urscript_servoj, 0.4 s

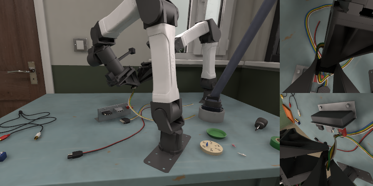R joints 60 8 110 13 72 -93, 297 131 141, 9 78 -62, -29 -58 -76, 8. L joints 8 9 103 82 59 82, 296 142 139, -28 -48 -83, -95 26 17, 31. Camera -74 677 262, 53 -81 -25, -84 -55 2
servoj([1.0450, 0.1449, 1.9208, 0.2202, 1.2520, -1.6173]) # right
rq_move(228) # right
servoj([0.1364, 0.1560, 1.7987, 1.4370, 1.0353, 1.4237]) # left
rq_move(150) # left

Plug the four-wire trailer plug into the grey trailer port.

rq_move(177) # right
rq_move(184) # left
